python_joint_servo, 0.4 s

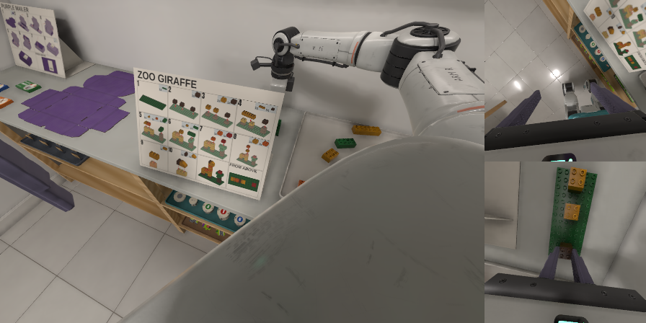R joints 89 61 -100 67 -86 81 -32, 514 -491 49, 0 0 -100, 61 -79 0, 30. L joints 120 39 -87 114 121 -100 78, 346 139 295, 0 0 -100, 0 -100 0, 128. Torso joints 337. Base. Head -37 52. Camera 130 -45 499, 49 -37 -78, -60 -80 0
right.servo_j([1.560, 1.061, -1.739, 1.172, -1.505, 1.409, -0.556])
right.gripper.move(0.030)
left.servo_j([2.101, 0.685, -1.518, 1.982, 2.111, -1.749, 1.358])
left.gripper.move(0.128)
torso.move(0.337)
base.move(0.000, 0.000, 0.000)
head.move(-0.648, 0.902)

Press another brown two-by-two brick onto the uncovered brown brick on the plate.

right.servo_j([1.523, 1.048, -1.742, 1.145, -1.501, 1.374, -0.570])
right.gripper.move(0.020)
left.servo_j([2.099, 0.676, -1.521, 1.972, 2.109, -1.750, 1.355])
head.move(-0.647, 0.901)
